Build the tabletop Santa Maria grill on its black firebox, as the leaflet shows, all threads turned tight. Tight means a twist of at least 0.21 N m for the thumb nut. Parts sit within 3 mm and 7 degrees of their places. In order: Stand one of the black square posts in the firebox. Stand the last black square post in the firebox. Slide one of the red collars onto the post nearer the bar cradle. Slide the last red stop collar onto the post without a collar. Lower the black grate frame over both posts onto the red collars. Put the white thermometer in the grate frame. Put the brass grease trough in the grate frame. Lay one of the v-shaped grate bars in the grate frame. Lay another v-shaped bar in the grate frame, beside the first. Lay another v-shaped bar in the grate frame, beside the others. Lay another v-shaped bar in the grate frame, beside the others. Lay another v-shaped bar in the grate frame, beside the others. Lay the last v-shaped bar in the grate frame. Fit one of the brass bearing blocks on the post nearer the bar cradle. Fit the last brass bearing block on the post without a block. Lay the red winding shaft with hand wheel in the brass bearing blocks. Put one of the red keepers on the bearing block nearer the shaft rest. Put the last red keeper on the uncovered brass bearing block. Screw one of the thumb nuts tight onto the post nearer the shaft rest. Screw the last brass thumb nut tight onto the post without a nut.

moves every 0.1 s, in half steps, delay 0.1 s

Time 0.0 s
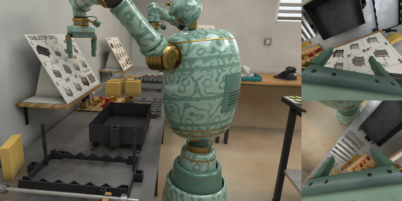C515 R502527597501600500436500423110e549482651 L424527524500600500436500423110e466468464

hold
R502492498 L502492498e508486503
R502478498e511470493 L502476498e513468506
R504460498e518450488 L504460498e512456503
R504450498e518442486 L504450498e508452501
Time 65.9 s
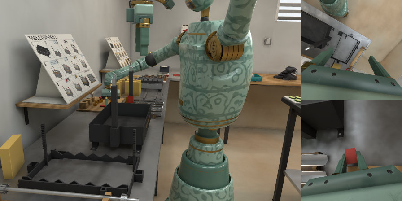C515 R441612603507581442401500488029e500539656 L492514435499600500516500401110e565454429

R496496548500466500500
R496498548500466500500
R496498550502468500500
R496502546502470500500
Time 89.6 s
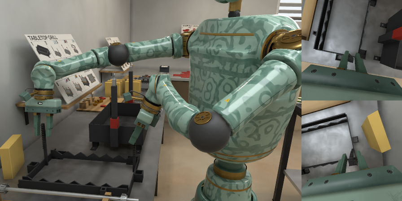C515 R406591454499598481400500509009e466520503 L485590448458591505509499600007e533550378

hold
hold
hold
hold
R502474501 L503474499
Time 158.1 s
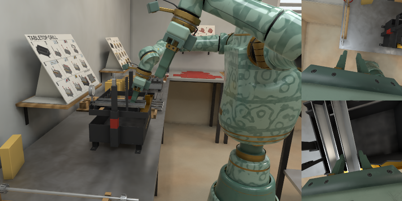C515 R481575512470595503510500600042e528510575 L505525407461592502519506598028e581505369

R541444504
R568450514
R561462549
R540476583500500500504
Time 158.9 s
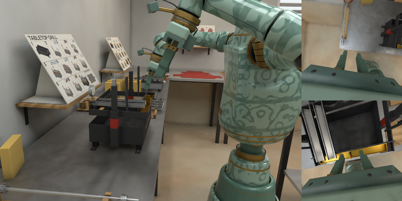C515 R497561538469595502509501600046e537500604 L505525407461592502519506598028e581505369

R524498606
R524502606
R522510608
R522518606e575508573
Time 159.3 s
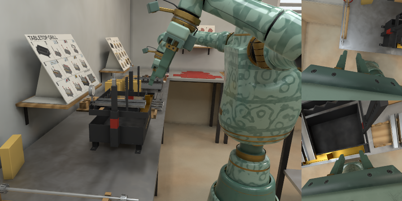C515 R502562560469595502509501600046e551501622 L505525407461592502519506598028e581505369

R519532603502502500500e574512563
R517540597
R515550593
R514560591
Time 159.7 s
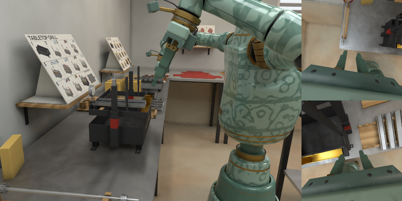C515 R506570580469595502510501599046e567505634 L505525407461592502519506598028e581505369

R512562587
R512564585
R512566583
R512566583
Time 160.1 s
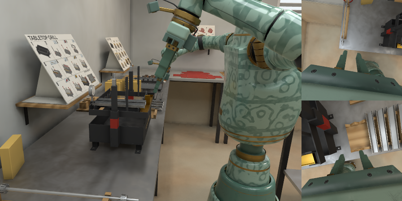C515 R508584598470595503510501599046e579511640 L505525407461592502519506598028e581505369

R512566583
R511566581
R509564577
R508560570
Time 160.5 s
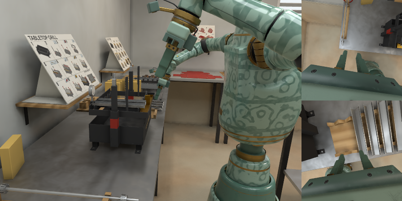C515 R511598615470595503510501599046e586515642 L505525407461592502519506598028e581505369

R507546554
R505530538
R504514520e500498500
hold
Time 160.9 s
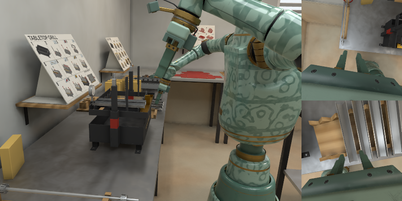C515 R512605624470595502510501599046e587516642 L505525407461592502519506598028e581505369

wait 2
R500500500
hold
R498502500
R486510497
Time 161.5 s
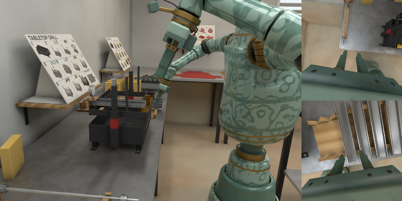C515 R512606624469595503510500599046e587516642 L505525407461592502519506598028e581505369

R473522494502502500500
R473532494
R482538498
R492536499
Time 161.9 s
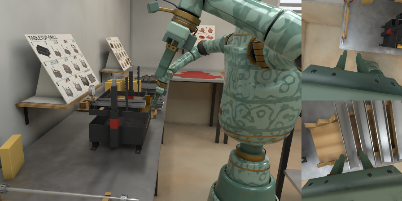C515 R507612623470595504511500599046e580519640 L505525407461592502519506598028e581505369

R498530500
R500518500
hold
hold
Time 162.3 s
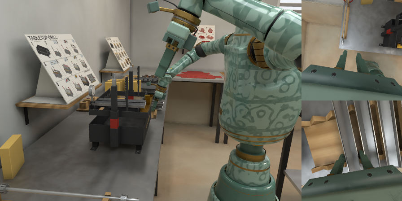C515 R506616623470595504511500599046e578521639 L505525407461592502519506598028e581505369

R500498500500500500460
R500498500500500500460
R500500500500500500465
hold
hold
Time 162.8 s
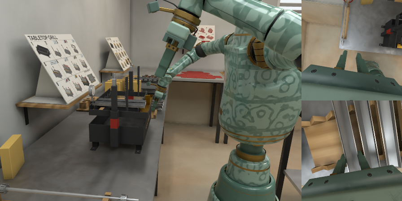C515 R506616623470595504511500599036e578521639 L505525407461592502519506598028e581505369

hold
R502476500
R502448498
R497422488
R496410476
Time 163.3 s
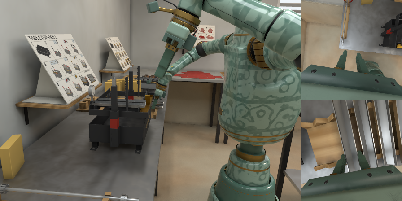C515 R506610623470595504511499599036e581518640 L505525407461592502519506598028e581505369

R495402468e515464509
R495398464e509466505
R492396461e500466502
R492396459e498470500
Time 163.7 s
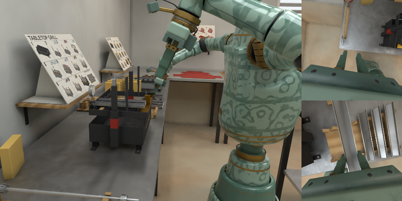C515 R505589616470595504511499599036e583511641 L505525407461592502519506598028e580505369

R494398456
R494396454498498500500
R492398453
R492398453
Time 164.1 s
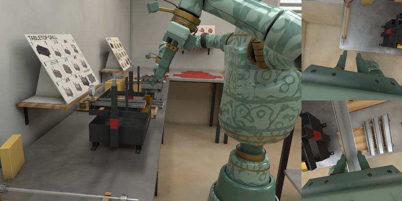C515 R504568607470595503510500599036e581505641 L505525407461592502519506598028e581505369

R491398449
R493402446
R491404441e462454477
R490408437e457450472
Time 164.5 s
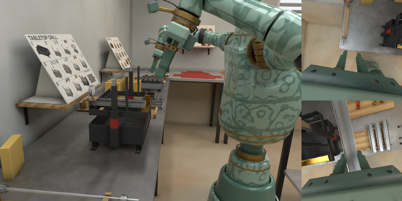C515 R502548597470595503510500599036e574497637 L505525407461592502519506598028e581505369

R489416427e453450466
R489428419e450452460
R485446407
R485470399
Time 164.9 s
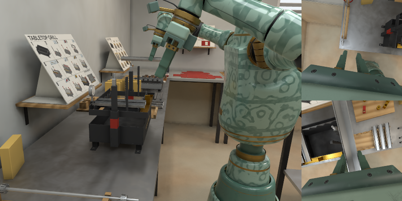C515 R499532581470595503511500599036e563487629 L505525407461592502519506598028e580505369

R485506399
R485538405498498502500
R484556411
R484562415
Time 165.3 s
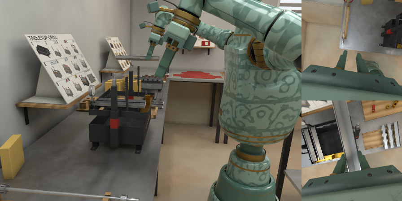C515 R495535560470595503510500600036e550487617 L505525407461592502519506598028e580505369

R482566415
R480566415
R478568418
R477566422
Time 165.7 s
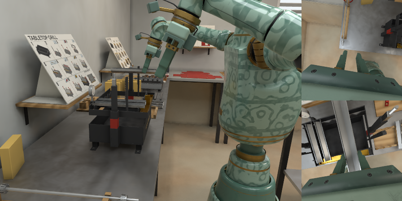C515 R491549542470595503510500600036e538494603 L505525407461592502519506598028e580505369

R473564426
R474560432
R479548448
R485532465
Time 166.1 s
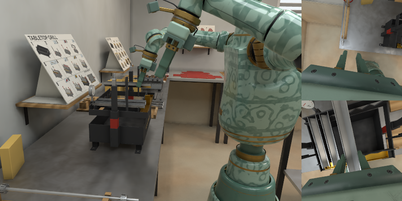C515 R486562527470595503510500600036e531501590 L505525407461592502519506598028e580505369

R492516483
hold
hold
hold
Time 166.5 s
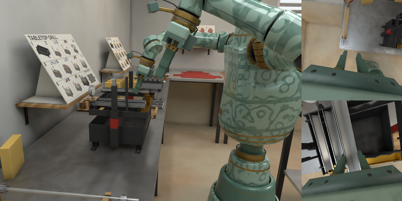C515 R484565524470595503510500600036e530503587 L505525407461592502519506598028e580505369

hold
R498516502
R496532502
R494538503
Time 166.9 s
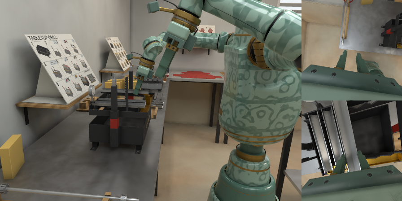C515 R484569524470595503510500600036e530505587 L505525407461592502519506598028e580505369

R494532503
R496528500
R498522500
R498512500
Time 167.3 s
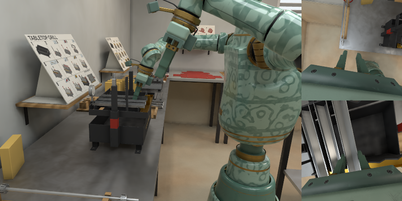C515 R483575524470595503510500600036e530509587 L505525407461592502519506598028e580505369

hold
hold
hold
R502502502500500498510
R502502502500500498506
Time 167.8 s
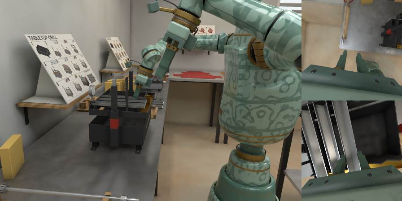C515 R483575524469595503510500600038e530509587 L505525407461592502519506598028e580505369

hold
R500498500
hold
hold
hold
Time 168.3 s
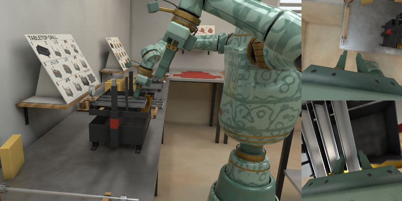C515 R483576524470595503510500600042e530509587 L505525407461592502519506598028e580505369

hold
R504476500
R512452499
R540442500
R569450510
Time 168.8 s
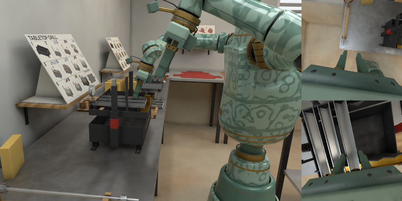C515 R486568524470595502509501600042e530504588 L505525407461592502519506598028e580505369

R568458542500500502500
R555468575502500504504
R543480592503500506500
R539490599501502506500
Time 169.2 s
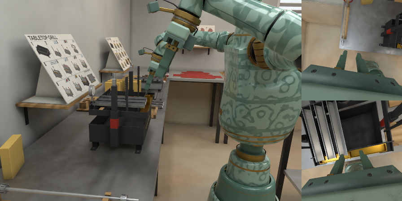C515 R498561537466594503509500600046e537499604 L505525407461592502519506598028e581505369

R537502601500502504500
R536512603502500504500
R531522602502500504500
R527530600500502504500
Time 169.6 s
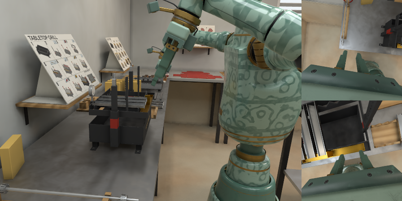C515 R506562558462593503509500600046e552501623 L505525407461592502519506598028e581505369

R525536598501502506500
R523540598503500506500
R521542595503500506500
R519546595501500506500
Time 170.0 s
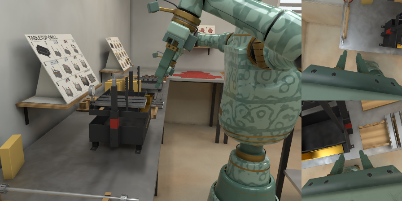C515 R511571578459591504510500600046e570507636 L505525407461592502519506598028e581505369

R517548593501500506500e588518536
R517550593503502506500
R512550591503502506500
R510552591501500506500
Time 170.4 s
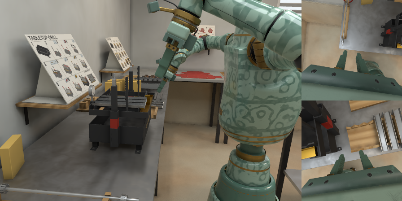C515 R514581598455589505510500599046e588511643 L505525407461592502519506598028e580505369

R508552592501500506500
R508554592501500506500
R508554590
R506554588500500504500
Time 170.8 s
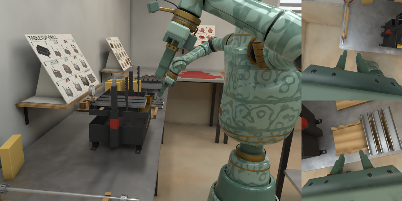C515 R515593617452588505510500600046e599513644 L505525407461592502519506598028e580505369

R504552584500502504500
R503550578
R503538560
R504526540
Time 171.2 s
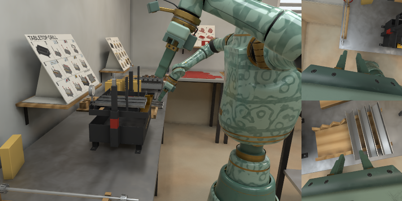C515 R516603632451587505511501599046e600514644 L505525407461592502519506598028e580505369

R502512522
hold
hold
hold
hold
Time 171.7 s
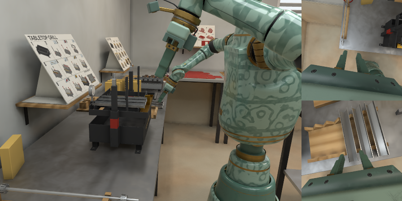C515 R516605635450587505511500599046e600515644 L505525407461592502519506598028e580505369

R480510500
R460520502e451504494
R454530502502500500500
R462534501502500500500
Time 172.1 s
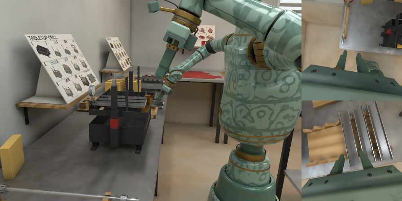C515 R510609636451587505511500599046e592516643 L505525407461592502519506598028e580505369

R480538500
R494534501
R500522500
hold
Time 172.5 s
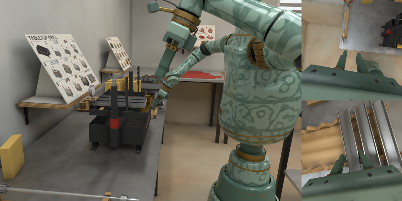C515 R507616636451587505511500599046e586519642 L505525407461592502519506598028e580505369

hold
R502498500500500500460
R502498500500500500460
R500498500500498500465
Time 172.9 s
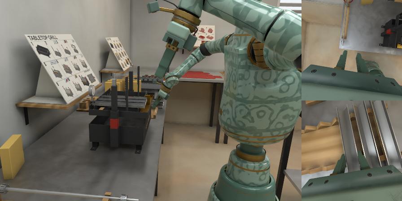C515 R507616636451587505511500599035e586519642 L505525407461592502519506598028e580505369

R500498500
R500498500500500500500
hold
hold
R500476500
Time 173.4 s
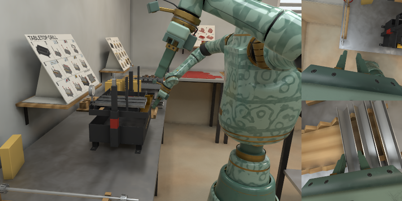C515 R507616636451587505510500599036e586519642 L505525407461592502519506598028e580505369

R500450498
R499426486
R495414472
R493404463
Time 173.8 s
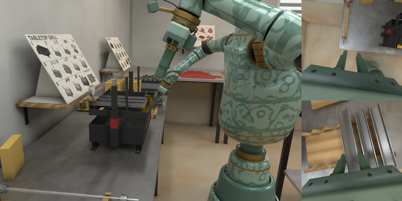C515 R507605634451587505510500599036e592515643 L505525407461592502519506598028e580505369

R490402457
R490402453
R489402451
R489402449
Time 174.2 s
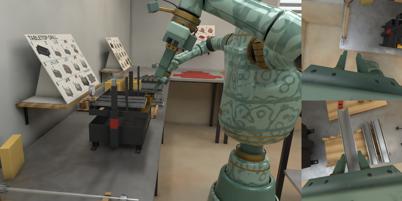C515 R505585625451587506510499599036e595511644 L505525407461592502519506598028e580505369

R489404449
R489404445e480476498
R487404443e474470496
R486406439
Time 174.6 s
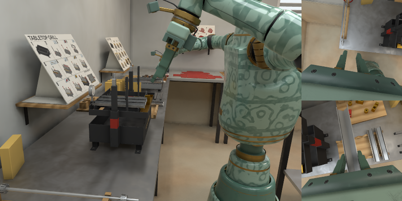C515 R502565614451587506510499599036e592506643 L505525407461592502519506598028e580505369

R486410435
R484412433
R483414429
R485420425498498502500
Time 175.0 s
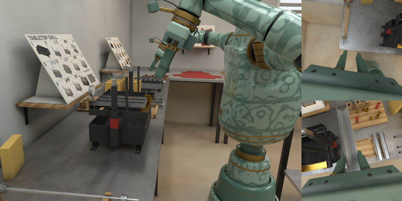C515 R499547601451587506510499599036e582499640 L505525407461592502519506598028e580505369

R485426421e443452469
R482434415e436446460
R479446407
R479470402
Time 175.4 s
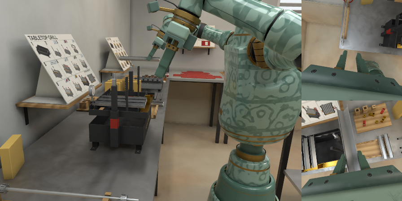C515 R495532584451587505510500600036e568489633 L505525407461592502519506598028e580505369

R479490398
R479518402
R479540405
R482558415
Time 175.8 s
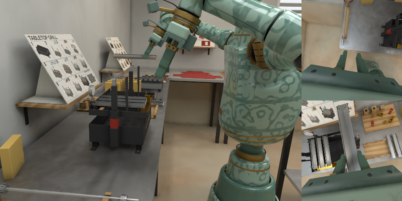C515 R491532563451587505510500600036e553486620 L505525407461592502519506598028e580505369

R483570423500498502500
R486580433
R486586437
R487584443
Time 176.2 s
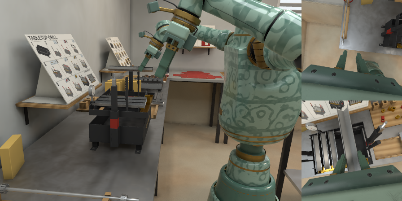C515 R487548547451587505509499600036e541493608 L505525407461592502519506598028e580505369

R489578451
R493564465
R496544476
R499524490
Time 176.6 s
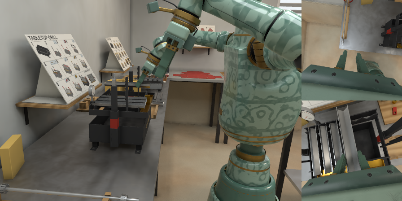C515 R485563537451587505509499600036e535501600 L505525407461592502519506598028e580505369

hold
hold
R502498500500500502500
hold
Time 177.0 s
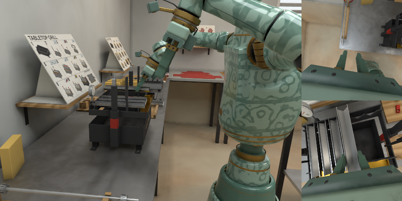C515 R485565536450587505509500600036e535502600 L505525407461592502519506598028e580505369

hold
hold
R500514500
R498532502498500500500
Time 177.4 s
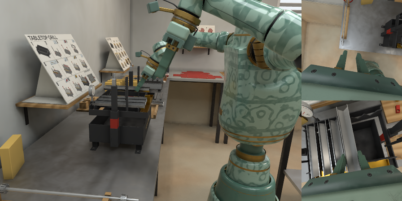C515 R485566536450586505509500600036e535503600 L505525407461592502519506598028e580505369

R496538502
R494532503
R496526500500500500500
R498522500
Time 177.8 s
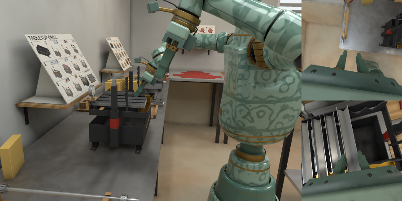C515 R484574536451587504509501600036e535508600 L505525407461592502519506598028e580505369

R500512500
hold
hold
R502502500500500498510
R500500500500500498506
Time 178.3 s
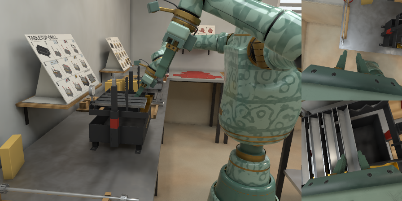C515 R483575536450587504509500600036e534509599 L505525407461592502519506598028e580505369

hold
hold
R502498500
hold
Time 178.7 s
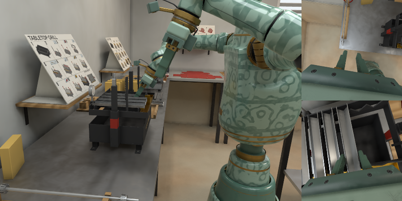C515 R483575536451587504509500600042e534509599 L505525407461592502519506598028e580505369

hold
hold
R502476500e500478498
R512454501
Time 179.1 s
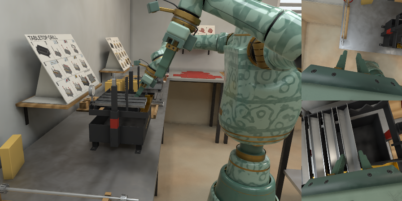C515 R484575536451587504509500600042e534507599 L505525407461592502519506598028e580505369

R542444502
R569450510
R568458540
R553468573500502500504
